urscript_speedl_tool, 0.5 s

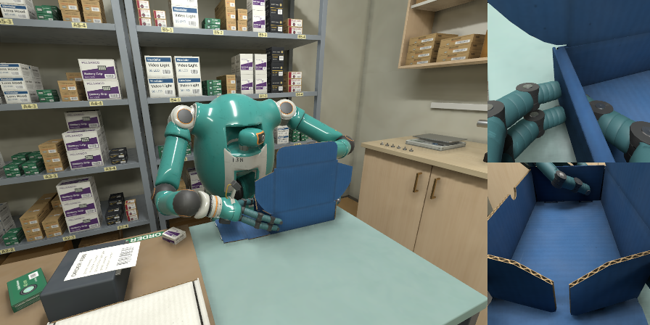R 51 357 622, 89 33 32, 35 -2 -94, 126, tips 0 -82 142, 12 76 145, -12 70 147. L 254 359 662, 0 54 -84, -100 1 1, 5, tips 0 11 145, 12 -13 145, -12 -8 144. Base. Camera 392, -1 30 95, 100 3 0

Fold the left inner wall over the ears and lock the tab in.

speedl(in_tool([0.000, 0.000, 0.000, 0.00, 0.00, 0.00]), a=5) # right
rq_move(7) # right
set_thumb([0.000, 0.013, 0.008]) # right
set_index([0.000, -0.004, 0.002]) # right
set_middle([0.000, 0.009, 0.000]) # right
speedl(in_tool([-0.016, -0.019, 0.001, 0.01, 0.05, -0.03]), a=5) # left
rq_move(255) # left
set_thumb([0.000, 0.000, 0.000]) # left
set_index([0.000, 0.000, 0.000]) # left
set_middle([0.000, 0.000, 0.000]) # left
set_base([0.000, -0.001, -0.002])
